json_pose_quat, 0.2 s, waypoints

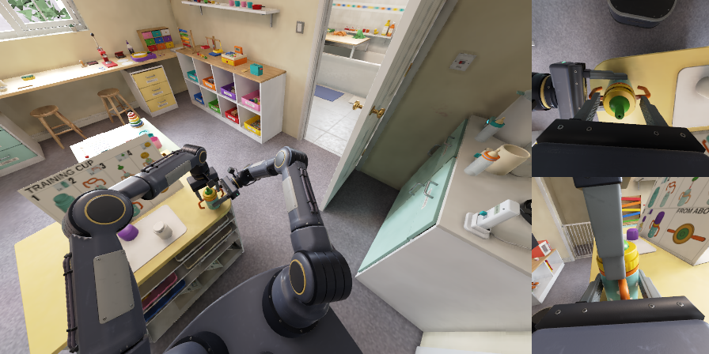R 567 -75 46, -7 98 -20, 100 7 0, 58. L 565 -74 97, 0 0 -100, -6 100 0, 72. Base. Camera 41 -43 731, 56 -35 -75, -53 -85 0
{"right": {"position": [0.567, -0.075, 0.046], "rotation": [0.462, -0.529, -0.567, -0.429], "gripper": 0.058}, "left": {"position": [0.565, -0.074, 0.097], "rotation": [0.002, 0.032, -0.999, 0.001], "gripper": 0.072}, "base": [0.000, 0.000, 0.000]}

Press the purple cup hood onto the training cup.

{"right": {"position": [0.567, -0.075, 0.045], "rotation": [0.461, -0.530, -0.569, -0.428], "gripper": 0.048}, "left": {"position": [0.566, -0.074, 0.097], "rotation": [0.002, 0.031, -1.000, 0.000]}}
